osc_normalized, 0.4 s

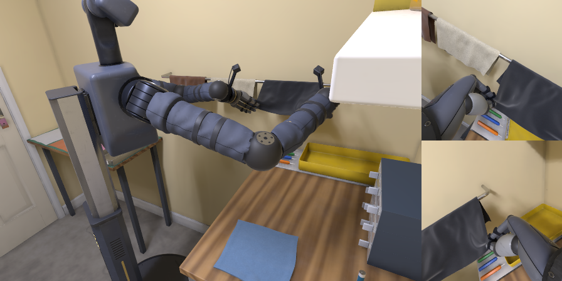R 651 -328 422, 14 85 -51, 96 -23 -12, 0, tips 15 42 125, 22 50 126, 5 48 126, -12 47 122, -28 49 109. L 566 -139 422, 71 -46 -53, -48 -87 11, 0, tips 13 -46 124, 22 -53 126, 3 -51 125, -12 -47 122, -28 -49 109. Base. Camera -168 -876 768, 49 75 -44, 81 -58 -8

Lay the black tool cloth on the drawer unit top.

[-0.189, -0.105, 0.039, -0.014, 0.018, -0.125, 1.00, 0.000, 0.000, 0.000, 0.000, 0.000, 0.000, 0.000, 0.000, 0.000, 0.000, 0.000, 0.000, 0.000, 0.000, 0.000, -0.095, -0.072, 0.040, -0.009, 0.010, -0.127, 1.00, 0.000, 0.000, 0.000, 0.000, 0.000, 0.000, 0.000, 0.000, 0.000, 0.000, 0.000, 0.000, 0.000, 0.000, 0.000, 0.000, 0.000, 0.000]
